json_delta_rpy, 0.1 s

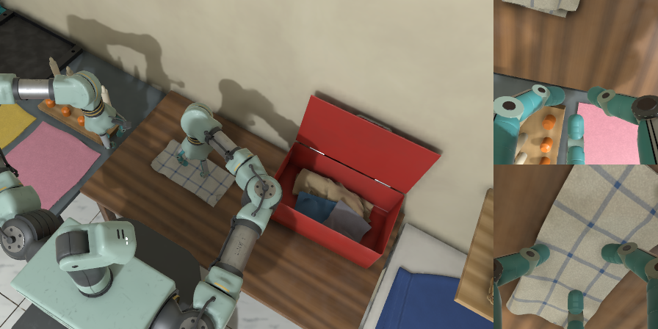R 518 79 44, 1 0 -100, -100 5 -1, 60, tips 0 -38 146, 33 19 147, -33 19 146. L 415 315 128, 14 -10 -99, -78 -63 -4, 27, tips 0 22 146, 19 -11 147, -18 -10 146. Base. Camera -84 -304 1232, 49 18 -85, 49 -87 10

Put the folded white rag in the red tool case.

{"right": {"position": {"x": 0.9, "y": 1.1, "z": -0.1}, "rotation": {"roll": 0.1, "pitch": 0.1, "yaw": -0.1}}, "left": {"position": {"x": -0.3, "y": 0.5, "z": 1.1}, "rotation": {"roll": 0.0, "pitch": -0.1, "yaw": -0.3}}}
